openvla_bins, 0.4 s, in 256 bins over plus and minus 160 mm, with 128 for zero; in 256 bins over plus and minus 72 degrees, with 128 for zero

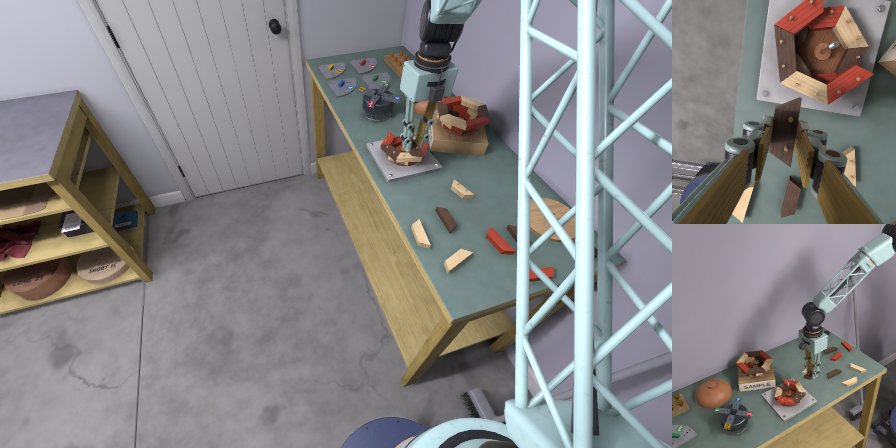R 244 -258 1001, 0 64 77, 94 -25 21, 29. Base. Camera 795, 0 -62 -78

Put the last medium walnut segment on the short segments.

158 68 173 128 119 117 29 128 128 128
